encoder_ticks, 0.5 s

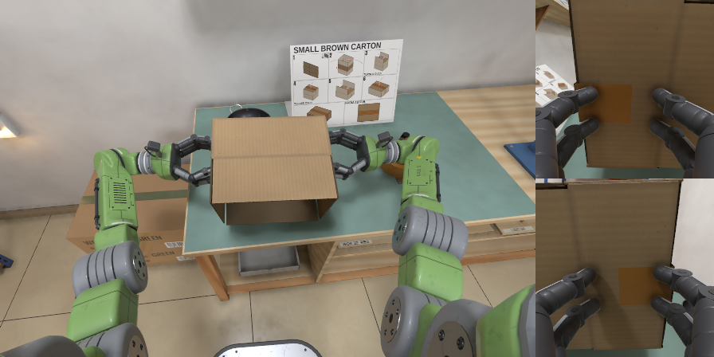R joints 27 24 46 15 154 -156 45, 566 -192 918, 2 100 -1, 96 -2 27, 56, tips 18 -35 146, 18 36 147, -18 36 147, -18 -35 147. L joints 18 16 43 33 144 -139 39, 570 105 919, -1 -100 0, -96 0 -27, 54, tips 18 35 147, 18 -35 147, -18 -36 147, -18 35 146. Torso joints 580. Base. Head -4 52. Camera 109 -5 1419, 61 -4 -79, -7 -100 0
2356,2319,2567,2222,3802,270,2562,56,18,-35,146,18,36,147,-18,36,147,-18,-35,147,2253,2226,2536,2426,3685,468,2493,54,18,35,147,18,-35,147,-18,-36,147,-18,35,146,580,0,0,2048,2004,2638

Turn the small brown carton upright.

2346,2363,2490,2215,3771,286,2988,55,18,-36,147,18,36,148,-18,36,148,-18,-35,148,2239,2249,2560,2305,3650,486,2884,58,18,35,146,18,-38,147,-18,-36,147,-18,35,147,578,0,0,2048,2004,2638
